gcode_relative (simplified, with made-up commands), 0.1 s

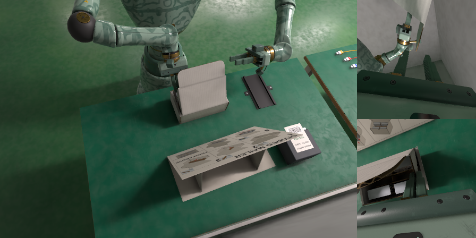R 496 -57 942, 59 2 -81, -2 -100 -4, 3. L 486 185 1035, 0 -100 5, 86 2 51, 34. Base. Camera 989 -214 1737, -40 14 -90, 28 96 3

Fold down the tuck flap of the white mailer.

T1 G91 G1 X0.0 Y0.0 Z0.0 A0.0 B0.0 C0.0 S4.3
T2 G91 G1 X0.9 Y-5.0 Z1.1
